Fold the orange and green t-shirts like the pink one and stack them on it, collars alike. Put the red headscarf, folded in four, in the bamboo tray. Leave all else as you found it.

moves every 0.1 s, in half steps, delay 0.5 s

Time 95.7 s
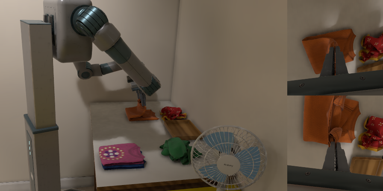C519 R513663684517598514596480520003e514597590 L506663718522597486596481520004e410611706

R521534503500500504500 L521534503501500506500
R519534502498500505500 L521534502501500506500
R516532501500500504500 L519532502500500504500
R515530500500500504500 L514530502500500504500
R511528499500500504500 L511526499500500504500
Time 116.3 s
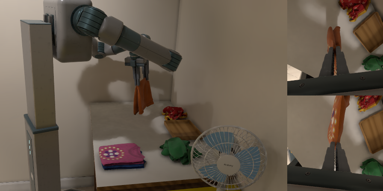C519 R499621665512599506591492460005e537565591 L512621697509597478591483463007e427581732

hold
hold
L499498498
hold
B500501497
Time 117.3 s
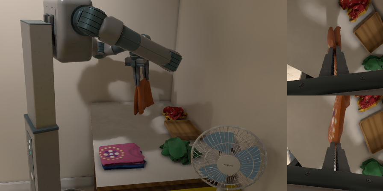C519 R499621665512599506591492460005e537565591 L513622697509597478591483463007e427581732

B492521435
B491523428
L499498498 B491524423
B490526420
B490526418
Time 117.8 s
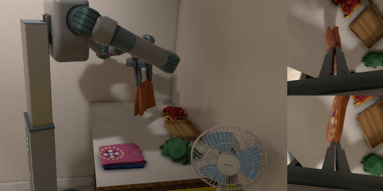C519 R502621656512599505586492450005e530565576 L520622687507597477586483453006e441581731

B490526419
B491525422
B491524426
B492522432
B493519440
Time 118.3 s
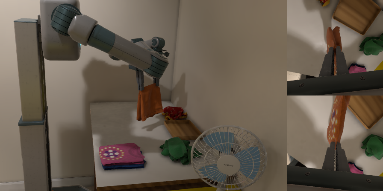C519 R505621635513599501569492428005e510565550 L530622660500597476570483431006e467581724

B494516450
B495512460
B496509472
B498505484
B499502492
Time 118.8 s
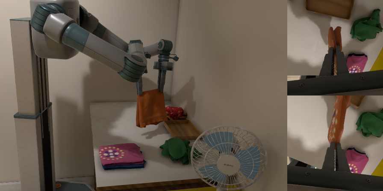C519 R502621615513599498548492413004e485565532 L533622632494597477550483415006e488581711

B500502489
B500505477
B500509462
B500512450
B500514440
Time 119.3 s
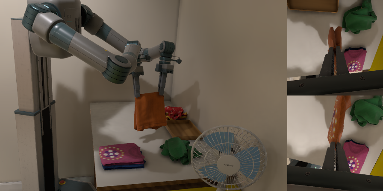C519 R499621607513599496538492408004e475565527 L532622621491597478540483410006e495581705

B500516431
B500517425
B500517422
B500517422
B501517425
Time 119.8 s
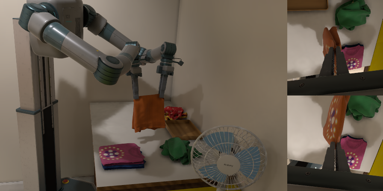C519 R497621596512599495526492404004e462565519 L531622606489597479529483406006e506581692

B501516430
B500514437
B500512446
B500510458
B500507472
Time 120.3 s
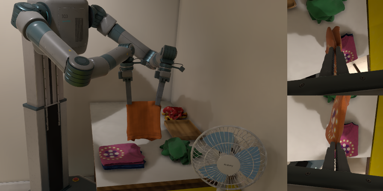C519 R488621574510599492499492400004e432565509 L523622574483597483502483402006e523581663

B500503486
hold
hold
hold
hold
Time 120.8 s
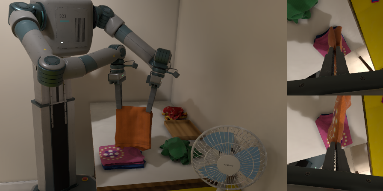C519 R477621560508599490480492402004e412565507 L512622553480597486483483403006e529581643

hold
hold
hold
hold
hold
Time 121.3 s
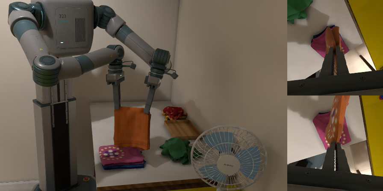C519 R477621559508599490478492403004e411565507 L511622551480597487481483403006e529581642

hold
hold
hold
hold
hold
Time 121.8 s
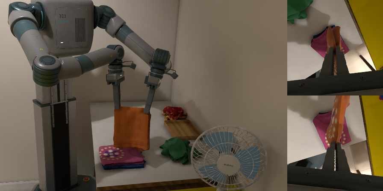C519 R477621559508599490479492403004e412565507 L511622552480597487481483403006e529581642

hold
hold
hold
hold
hold
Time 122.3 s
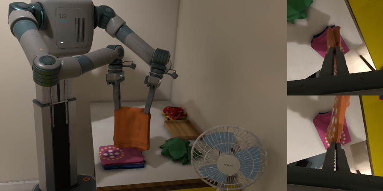C519 R477621559508599490479492403004e412565507 L511622552480597487481483403006e529581642

hold
hold
hold
hold
R499498503 L498498501500502500500
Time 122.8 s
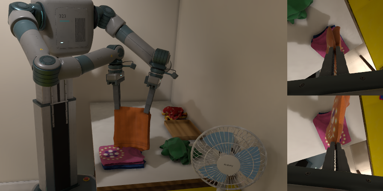C519 R477621559508599490479492403004e412565507 L511622552480597487481483403006e529581642

R503500507504508498500 L502498499500508500500
R511500515505514498500 L505498496502516499500
R515500519507520497500 L506498495502522499500
R518500520507522497500 L508498494502524499500
R517500519510522498500 L509500496502524499500
R515500519509522496500 L509500496501522497500
R516500521509522496500 L506498495501522497500
R518500520509522496500 L506498495501522497500
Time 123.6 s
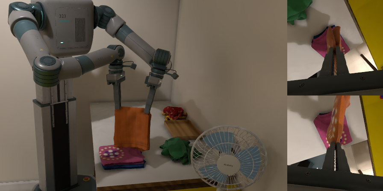C519 R478622560508599491474494404004e413566508 L512622551479597488476483404006e529579640

R520500520509522496500 L505498496501524497500
R519500518509522496500 L506500495501524497500
R517500519508522494500 L506500495501522497500
R518500520508522494500 L505500496502522499500
R520498520508522494500 L505500496501522497500
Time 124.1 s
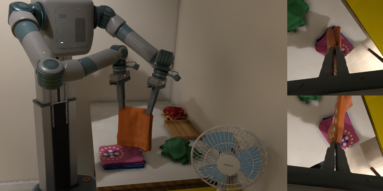C519 R482622565509599496458501409004e414570512 L514622550478597493460484410006e530576637

R522500519508522494500 L503498497499522498500
R521500517508522494500 L503498497499522498500e504482485
R521500517508522494500 L503498497501524497500
R523498516507522492500 L503500497501524497500e509470481
R523500516507522492500 L503500497501524497500
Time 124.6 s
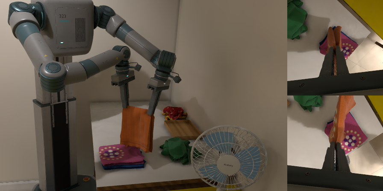C519 R487622569512599501444508418004e415573515 L516623549479598498445486418006e530574633

R521500517507522492500 L504498498499522498500
R521500517507522492500 L504498498499522498500
R523500516507522492500 L502498499501522497500
R523500516507522492500 L502500499501522497500
R525500515506522493500 L500500500501522497500
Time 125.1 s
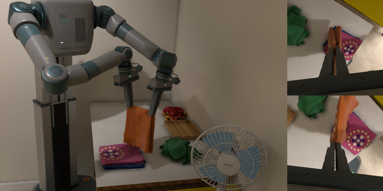C519 R493623572517598505431515429004e416577519 L517623548480598502431487429006e532569630

R525498515505522491500 L502500499501522497500
R525498515505522491500 L500498500501524497500
R525500515507522490500e505510515 L500498500499524498500
R524500513505522491500 L500500500499524498500
R525500513505522491500 L501500502499522498500
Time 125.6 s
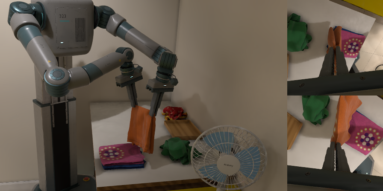C519 R498623575523597507422522441004e417580522 L519623547482598505421488440006e532568628

R524500513504522489500 L501500502501522497500
R525500513504522489500 L499500503501522497500
R524498513504522489500 L499500503501522497500
R523498512505520491500 L499498503499522498500
R514498507503514492500 L498498501499516498500
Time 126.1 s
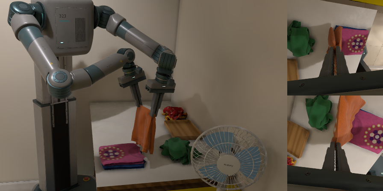C519 R504624579529595507415529456004e418583526 L519623547484598508411489455006e531566626

R506500504500508496500
hold
R498498501
hold
hold
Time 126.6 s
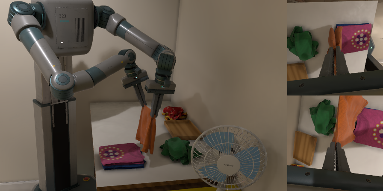C519 R510624581537593504411537472004e420587531 L520624548487599511405491471006e531565625

hold
L496496502
L496496500e502492495
hold
hold
